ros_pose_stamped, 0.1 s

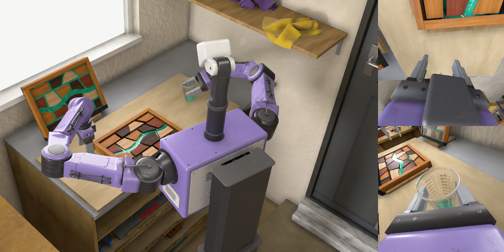R 643 -303 89, 26 87 -42, 96 -29 0, 67. L 510 279 100, 0 0 -100, -100 0 0, 63. Base. Camera -855 772 1457, 61 -45 -65, -56 -83 5
right_pose: {position: {x: 0.6431, y: -0.3030, z: 0.0892}, orientation: {x: -0.677, y: -0.501, z: -0.433, w: 0.321}}
right_gripper: {position: 0.0673}
left_pose: {position: {x: 0.5102, y: 0.2794, z: 0.0998}, orientation: {x: -0.707, y: 0.707, z: -0.001, w: 0.002}}
left_gripper: {position: 0.0626}
base: {forward: 0.0000, left: 0.0000, turn_left: 0.000}

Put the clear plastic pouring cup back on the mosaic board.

right_pose: {position: {x: 0.6435, y: -0.3045, z: 0.0804}, orientation: {x: -0.678, y: -0.500, z: -0.432, w: 0.322}}
right_gripper: {position: 0.0662}
left_pose: {position: {x: 0.5099, y: 0.2794, z: 0.0998}, orientation: {x: -0.707, y: 0.707, z: -0.001, w: 0.002}}
